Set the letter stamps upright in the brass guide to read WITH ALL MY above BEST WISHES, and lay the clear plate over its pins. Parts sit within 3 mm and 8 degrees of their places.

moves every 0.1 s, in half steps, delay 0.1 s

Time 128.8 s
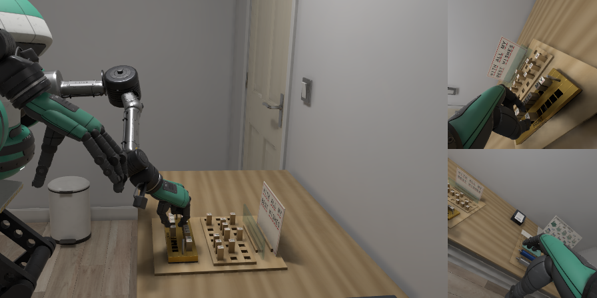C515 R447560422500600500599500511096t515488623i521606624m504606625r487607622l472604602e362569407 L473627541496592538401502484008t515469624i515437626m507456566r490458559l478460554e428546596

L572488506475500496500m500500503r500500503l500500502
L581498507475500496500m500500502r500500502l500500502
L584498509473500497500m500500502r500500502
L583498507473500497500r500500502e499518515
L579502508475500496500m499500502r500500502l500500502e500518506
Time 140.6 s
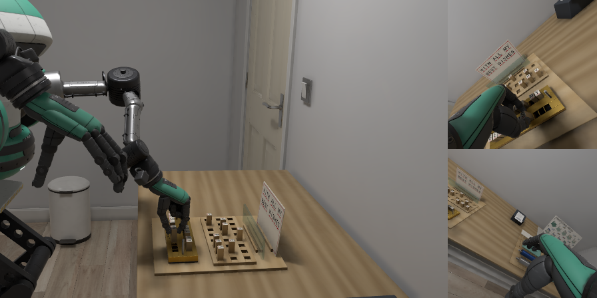C515 R447560423500600500599500511096t515488623i521606624m504606625r487607622l472604602e362569407 L472630533499600501402499481002t516466624i516441625m507455562r490458556l478458551e427550606

L500504500e501496496
hold
hold
hold
L500504500t501495499i501504499
L500510500t500499500i500501500
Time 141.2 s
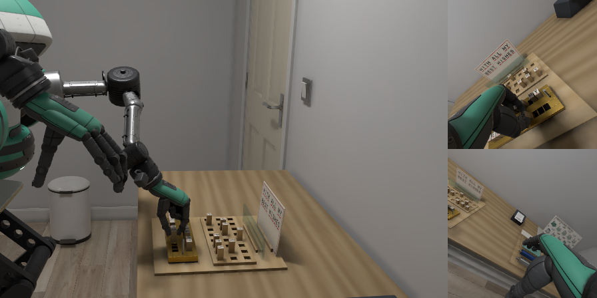C515 R447560422500600500599500511096t515488623i521606624m504606625r487607622l472604602e362569407 L472631533499600501402500481002t516466624i516441625m507455562r490458556l478458551e427550605

L500508500t500501500i500499500
L501504502t500502500i500499500
Lt500502500i500498500
L500496500t500502500
L500486500m500500501r500500501
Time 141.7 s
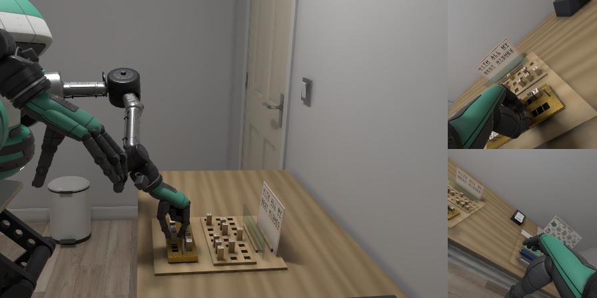C515 R447560422500600500599500511096t515488623i521606624m504606625r487607622l472604602e362569407 L472632533499600501402499481006t516468624i516439625m507455562r490458556l478458551e427551605

L502476499t500501500i499498500m500500502r500502503l500500503
L513464495t500501500m500501507r500502506l500501504
L532456489m500501505r500501504l501503504
L557470482500502500500i500499500m500501507r500500503l501502505e504490475
L579490477497502499500t500501500m500500505r500500502l500500503e508504461
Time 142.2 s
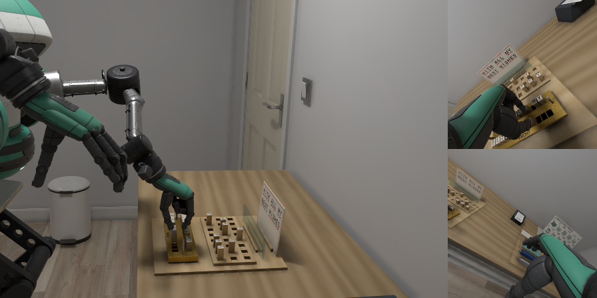C515 R447560423500600500599500511096t515488623i521606624m504606625r487607622l472604602e362569407 L477624531499600501402499482008t515470624i515436625m507456568r490460561l478460555e427548603

L588498473497502499500m499500505r500500502l500500503
L586502474497502499500r500500502
L569516480497502497500r500500502
L548532485m500500501r500500502
L525536493r500500502
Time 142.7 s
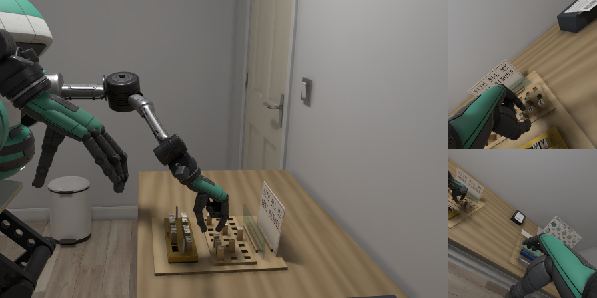C515 R447560422500600500599500511096t515488623i521606624m504606625r487607622l472604602e362569407 L498626525499600499401499483009t515471624i515436625m506457574r490460565l478461559e429555591

L509532497
L500524500
L498514501
hold
L500502500
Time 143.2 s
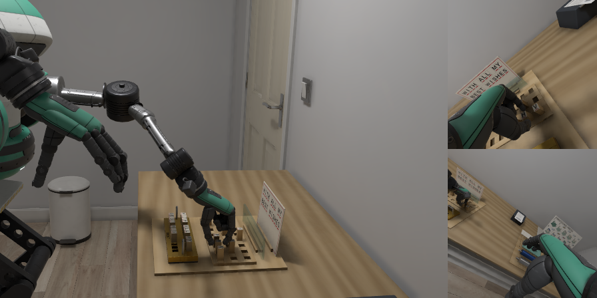C515 R447560423500600500599500511096t515488623i521606624m504606625r487607622l472604602e362569407 L500632524500600499401500483009t515471624i515436625m506457574r490460566l478461559e429558590

hold
hold
Lt500498500i500503500
Lt500496500i500505500
Li500505500
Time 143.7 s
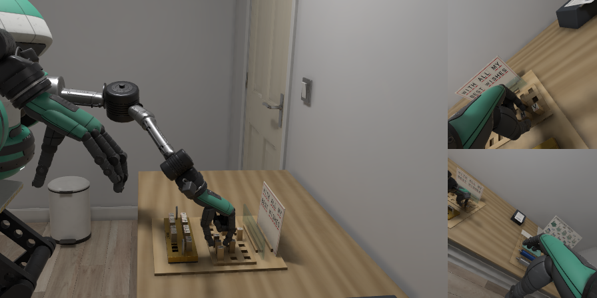C515 R447560422500600500599500511096t515488623i521606624m504606625r487607622l472604602e362569407 L500633524500600499401500483008t515470624i515437626m506457574r490460566l478461559e429558590

Li500502500
Lt500496499i501505499m500500499r500500499
Lt500492498i501509497m500500497r500500497l501500498
L500496500t501489497i502511496e501492497
L500486500m500500497r500500497l501500497e500486500
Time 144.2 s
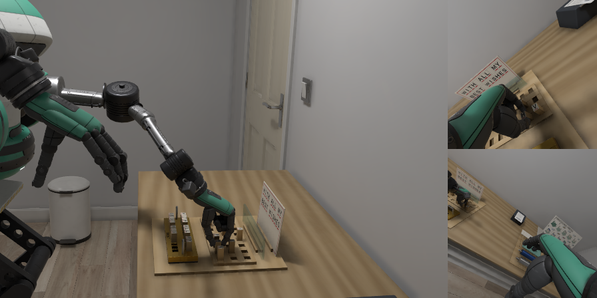C515 R447560422500600500599500511096t515488623i521606624m504606625r487607622l472604602e362569407 L500633524500600499401500483002t515467624i516442625m506457572r490460564l479461558e429558589

L498474501t501489497i502510497m500500497r500500497
L486452503m500500497r500500497l500500498
L472436504m500500497r500500497l500500498
L452440508m500500497r500500497l500499498
L434456511502498499500e494460538
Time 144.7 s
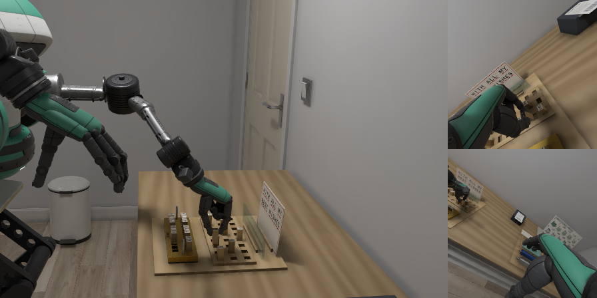C515 R447560422500600500599500511096t515488623i521606624m504606625r487607622l472604602e362569407 L496621525501600499401501483002t515466624i516442625m506456568r490460560l479461554e429550596

L426478511t501490497i501509497m500500497r500499497l500499498e493466534
L426496511m500500497l500499498e494478530
L430518512503498501500t502491497
L438538509m500499498r499499499l500499499
L460542506
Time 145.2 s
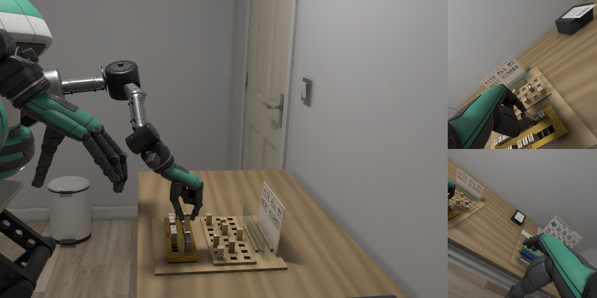C515 R447560423500600500599500511096t515488623i521606624m504606625r487607622l472604602e362569407 L477620528502600500402502482002t516466624i516442625m506456564r490459557l478459552e427546603

L480538505
L492526501t501489497i501510497r500498499
L496514499
hold
Lt501491497
